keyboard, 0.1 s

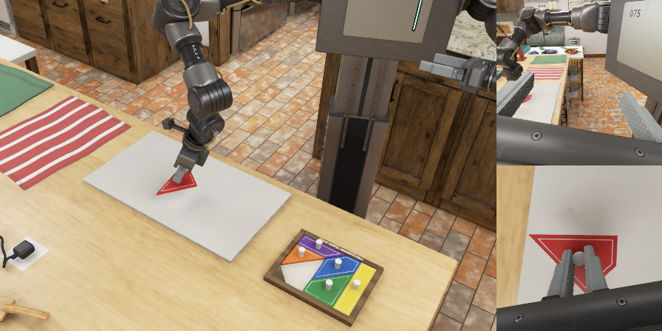R -158 921 1066, -37 93 7, 20 0 98, 14. L 444 571 1083, -82 7 56, 56 25 79, 110. Camera 1006, 2 64 77, 100 -3 0

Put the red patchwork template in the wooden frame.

R> d7 r1 s6 q4 x14
